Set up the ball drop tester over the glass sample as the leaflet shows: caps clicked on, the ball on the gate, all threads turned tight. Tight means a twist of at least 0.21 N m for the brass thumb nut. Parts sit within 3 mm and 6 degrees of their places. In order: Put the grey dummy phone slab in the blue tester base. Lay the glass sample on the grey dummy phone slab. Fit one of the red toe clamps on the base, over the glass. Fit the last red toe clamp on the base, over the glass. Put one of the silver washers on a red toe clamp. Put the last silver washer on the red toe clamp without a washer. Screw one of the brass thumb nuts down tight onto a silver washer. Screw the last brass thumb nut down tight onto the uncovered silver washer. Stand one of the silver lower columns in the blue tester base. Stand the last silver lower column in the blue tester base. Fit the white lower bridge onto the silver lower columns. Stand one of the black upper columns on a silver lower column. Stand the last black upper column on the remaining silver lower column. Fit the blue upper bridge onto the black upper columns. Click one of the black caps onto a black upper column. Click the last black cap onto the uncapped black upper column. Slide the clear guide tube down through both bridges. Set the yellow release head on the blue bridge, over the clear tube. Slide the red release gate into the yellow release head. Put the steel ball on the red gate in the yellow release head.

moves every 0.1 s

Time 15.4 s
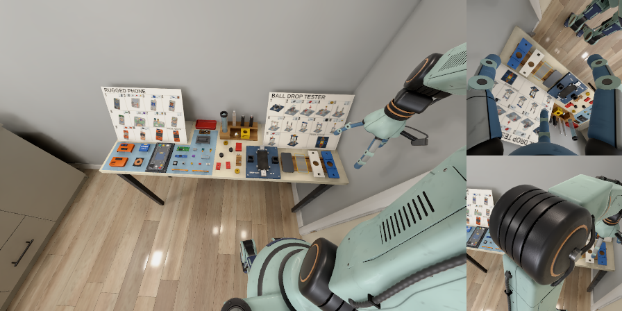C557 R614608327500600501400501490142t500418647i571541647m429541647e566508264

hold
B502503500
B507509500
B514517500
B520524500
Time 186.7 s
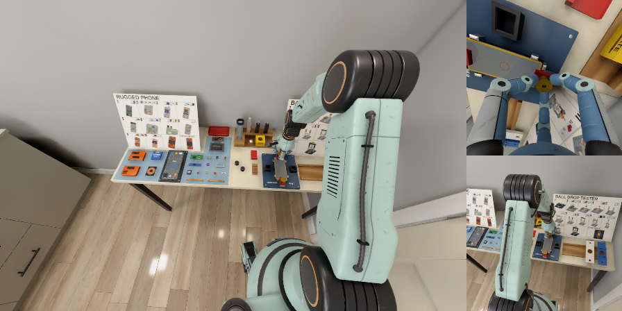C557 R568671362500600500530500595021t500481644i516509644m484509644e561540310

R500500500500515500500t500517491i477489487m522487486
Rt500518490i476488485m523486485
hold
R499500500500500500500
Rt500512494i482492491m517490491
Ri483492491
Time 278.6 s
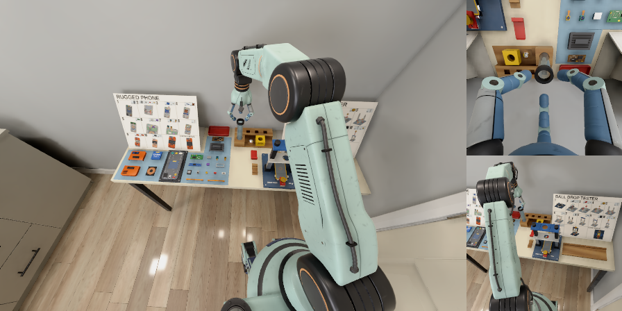C557 R514630391500600501417500555049t500468647i528516647m472516647e536543311

R500505501
R501513501
R501518501
R501517501501501500500
R500512500
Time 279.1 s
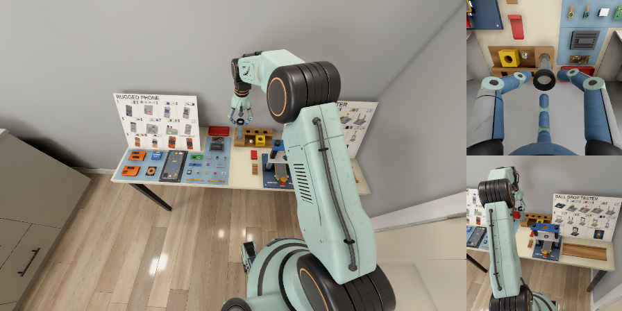C557 R515637392500600502417499556049t500468647i528516647m472516647e536545312

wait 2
R500500500
hold
Rt500505500i496498500m505498500
hold
Rt500505500i496497500m505498500
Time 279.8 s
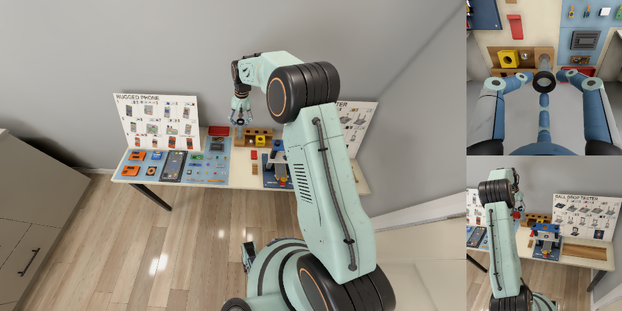C557 R515638392500600502417499556042t500472647i526515647m475515647e536546312

Rt500505500i496497500m504497500
Rt500505500i496498500m504497500
Rt500501499i499500499m501499499
Rt500506497i492495496m508495496
Rt500512495i485491493m515491493
Rt500516493i481489490m520489490
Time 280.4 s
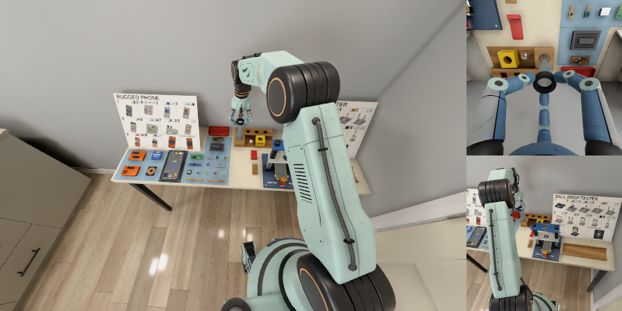C557 R515638391500600502417499556035t500475646i523513646m478513646e536546312

Ri481489491m519489491
R500495500
R500485500
R500477500
R500473500
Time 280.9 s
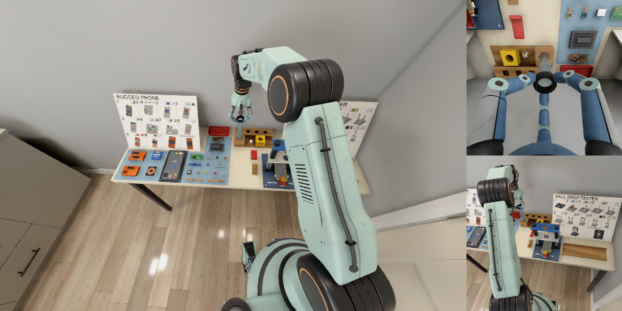C557 R515632392500600502417499556034t500476646i522513646m478513646e536544311

R504471497
R510468492
R517463485
R523456479
R528453476
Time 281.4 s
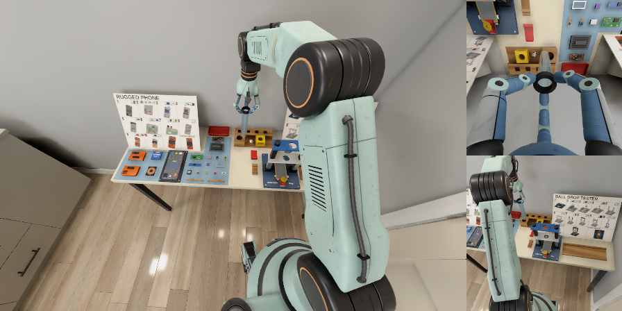C557 R521613385500600502417499556034t500476646i522513646m478513646e541532302

R530454474
R531455473m520490491
R534457471
R536459469
R537462467
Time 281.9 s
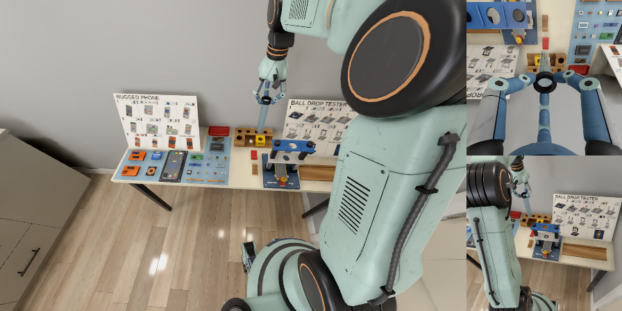C557 R539589370500600503417498556034t500476646i523512646m478513646e550516283

R538466466
R539471464499500500500
R541479462
R541490461
R535501467
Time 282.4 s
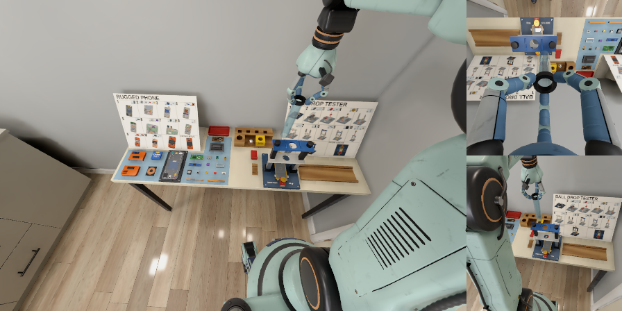C557 R560576349499600503417498556034t500476646i523512646m478513646e555507262

R522511478t500514494i480491491
R511513489
R505507497
hold
R500500500
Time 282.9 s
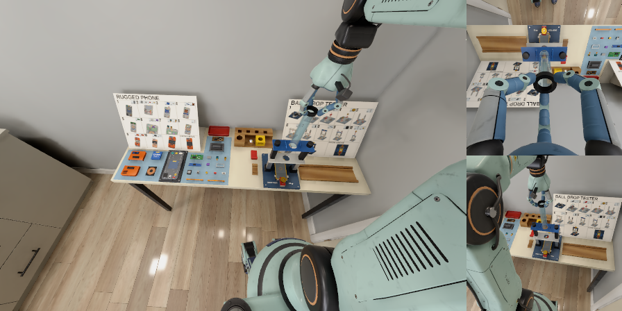C557 R567580343500600502417499556034t500476646i522513646m478513646e555506257

hold
R500502499
R500505498501500500500
R500507499
R500508499
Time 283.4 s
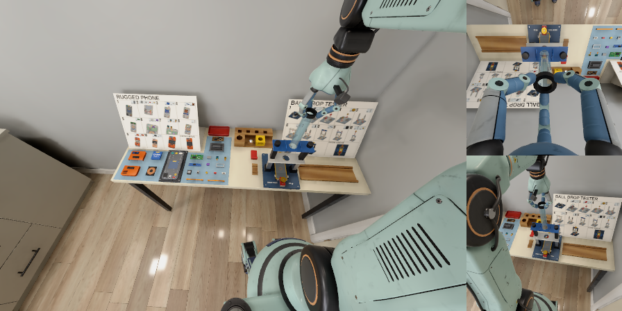C557 R567583342500600503417499556034t500476646i522513646m478513646e555505256

R500514500
R500522501
R500529500t500513495i481489491m520491490
R500534500
R500534500
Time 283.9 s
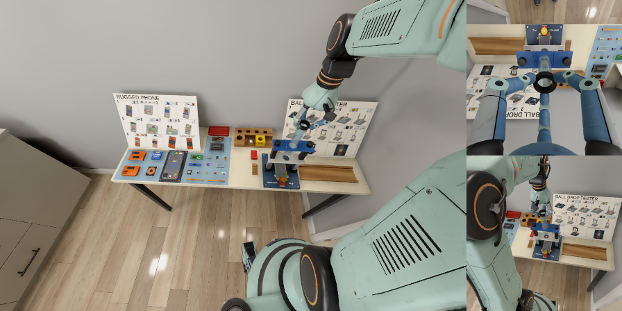C557 R567595343500600503417499556034t500476646i523513646m479513646e556506259

R500531500
R500522500
hold
R500501500
hold
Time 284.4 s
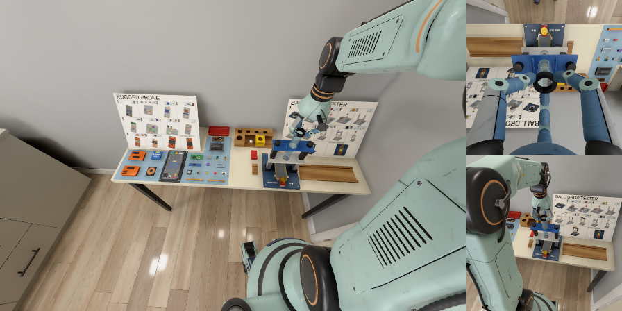C557 R567605343500600503417499556034t500476646i523512646m479513646e556507263

hold
R500503500
R500507500
R500509500
R500510500i480491491
R500517500
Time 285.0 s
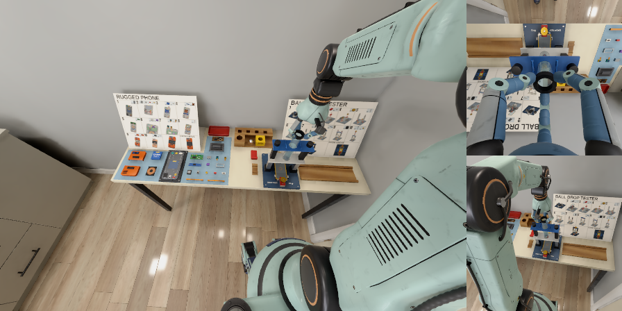C557 R567609343500600503417499556034t500476646i523512646m479513646e556508264

R500524500
R500525500
R500523500
R500517500
R500512500
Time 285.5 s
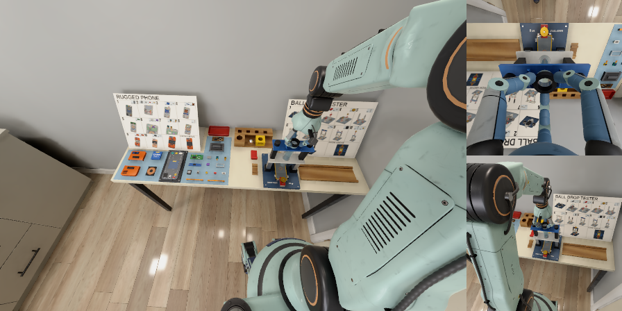C557 R567621343500600503417499556034t500476646i523513646m479513646e557510270

R500506500
hold
hold
R500500500t500510496i485493494m515492493
Rt500504499i495498498m505497498
Rt500499500i501500500m499501500
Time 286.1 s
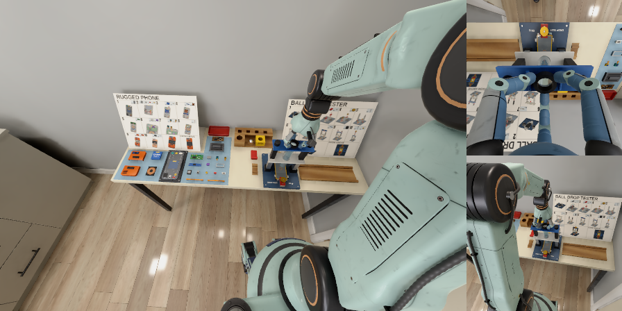C557 R567622343500600503417499556035t500476646i523513646m478513646e557510271

Rt500497500i503501500m498502500
Rt500495500i504502500m496502500
Rt500481500i515509500m486508500
Rt500477500i518511500m487507500
Rt500477501i519513501
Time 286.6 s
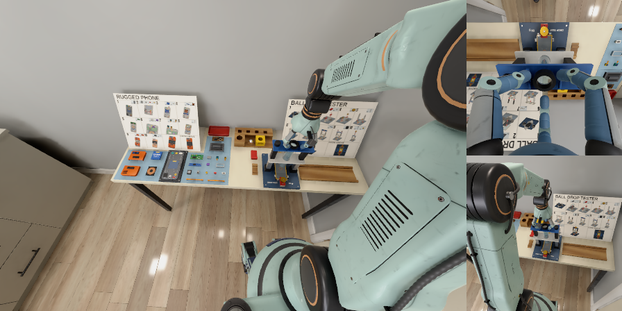C557 R567622343500600503417499556060t500461646i532517645m466520647e557510271

Rt500491501i515511501
Rt500502501i513510501m499500500
Rt500506500
Rt500505500i511510502
Ri510510502
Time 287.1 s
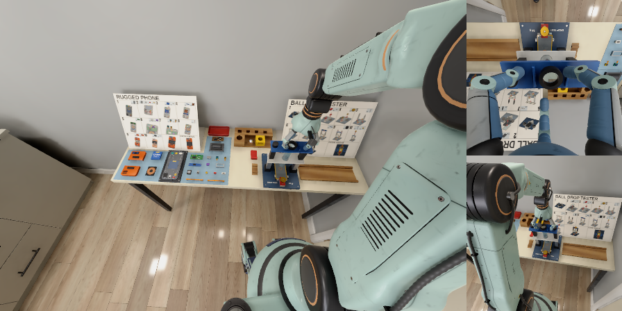C557 R567622343500600503417498556071t500456646i539520645m463522646e557510271

Ri510510502
hold
Ri509511502
R498502500
R498498500i509511502
R498494500i510511502
R499490500i502503501
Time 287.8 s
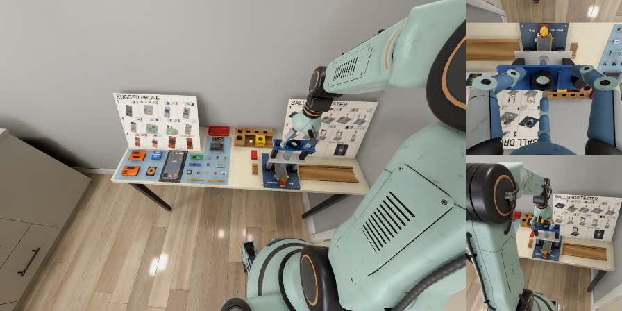C557 R567620343500600503417498556078t500457647i546530647m463522646e557510270

R500487502500498500500i493493500
R499490511500493500500i491491499
R497496522500486500500
R493506536500479499500
R490515547500474499500
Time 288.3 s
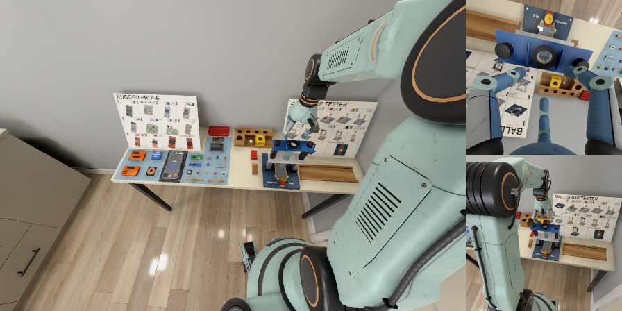C557 R565618355500600502406499533070t500457647i538522647m463522646e557512276

R487526550500471500500
R484534547500469500500
R482539542500469500500
R481543539501469500500
R481547535501470500500
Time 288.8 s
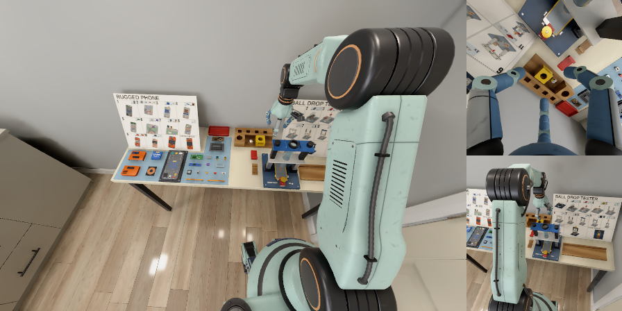C557 R556638379500600501403500476070t500457647i538522647m463522646e555530301

R480550531501472500500
R481550526501474500500
R483547521502476500500
R486538515502481500500
R490527509501486500500
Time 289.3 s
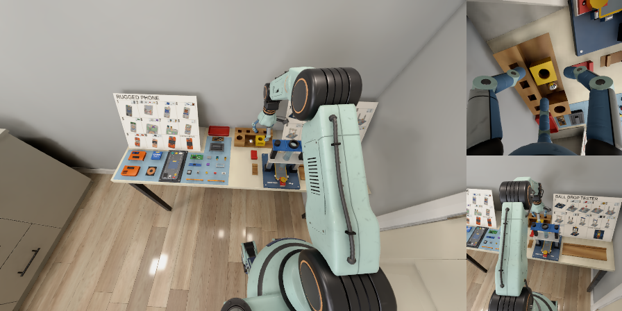C557 R548660390500600501420501440070t500457647i538522647m463522646e551550317

R495514504
R499504501501498500500
hold
hold
R500512502
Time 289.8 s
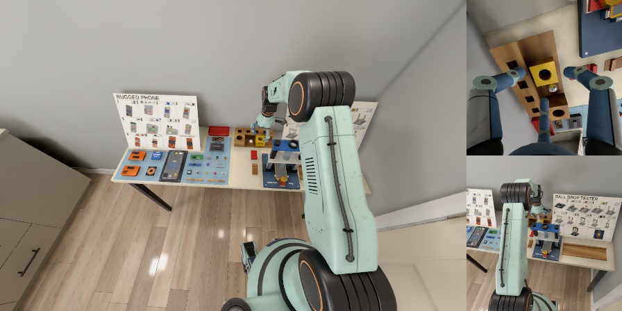C557 R546664392500600502425501434070t500457647i538522647m463522646e550553319

R500523504499500500500
R500525503
R500519501
R500510500
hold
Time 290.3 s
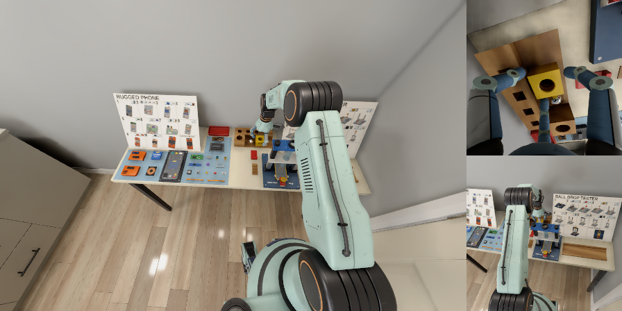C557 R546674392500600500425500434070t500457647i538522647m463522646e550560322

hold
R500500500t500505500i496497500m504497500
hold
Rt500505500i495498500m504498500
Rt500505500i495498500m504498500
Rt500505500i495498500m504498500
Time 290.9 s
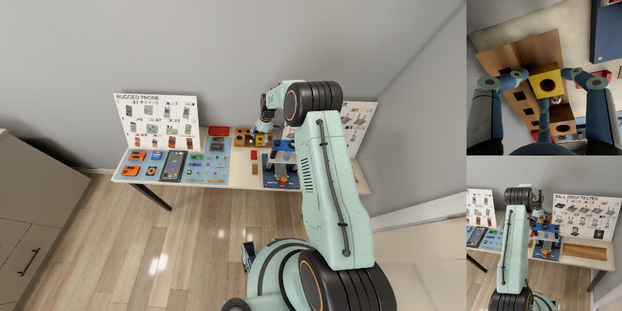C557 R547674393500600501425501434059t500463647i533519647m467519647e550560322

Rt500501500i498499500m502499500
Rt500504498i494496498m506496498
Rt500508498i490493497m510494497
R500498500t500510497i488493496m512493496
R500487500t500509498i489494497m511494497
R501473499
R504464496
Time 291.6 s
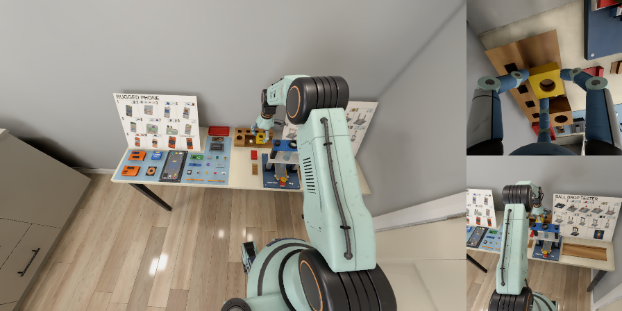C557 R547666392500600501425501434057t500463646i532519646m468519646e550556320

R507459491m510493497
R510451486
R514444481
R516442476
R516442473
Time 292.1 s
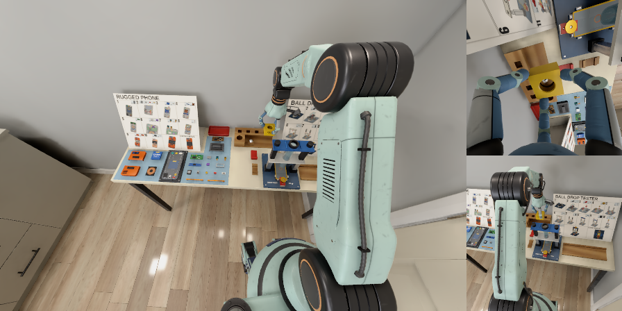C557 R553638382500600502425501434057t500463646i532519646m468518646e553536307

R517445470
R518448466
R518453461
R519458455
R519470450499500500500
